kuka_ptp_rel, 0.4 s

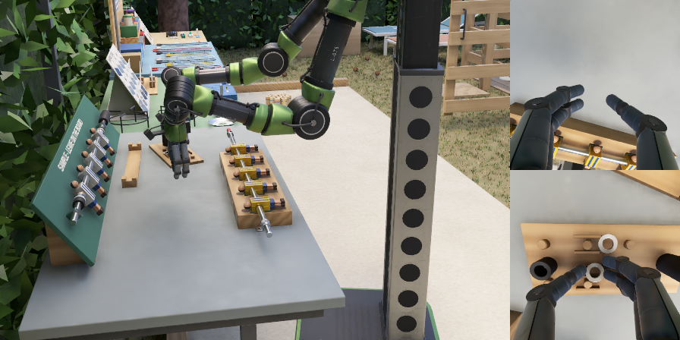R joints -5 34 52 34 -102 57, 645 -107 848, 12 3 -99, 61 -79 5, 22, tips 0 -21 145, 12 18 146, -12 19 146. L joints 18 12 99 39 -99 112, 543 302 925, 0 1 -100, 50 -87 -1, 31, tips 0 25 145, 12 -24 147, -12 -23 147. Torso joints 680. Base. Camera 121 1869 1514, 12 -93 -35, -99 -12 -3

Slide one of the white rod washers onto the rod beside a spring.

R: PTP_REL {A1 -0.06, A2 -0.91, A3 5.21, A4 0.54, A5 -3.47, A6 2.50}
R: GRIP(2.8)
R: SET_thumb({thumb_x 0.0, thumb_y 1.2, thumb_z -0.5})
R: SET_index({index_x 0.0, index_y -1.4, index_z 0.0})
R: SET_middle({middle_x 0.0, middle_y -2.6, middle_z -0.6})
L: PTP_REL {A1 0.08, A2 -0.15, A3 0.26, A4 0.06, A5 -0.08, A6 -0.01}
L: GRIP(30.9)
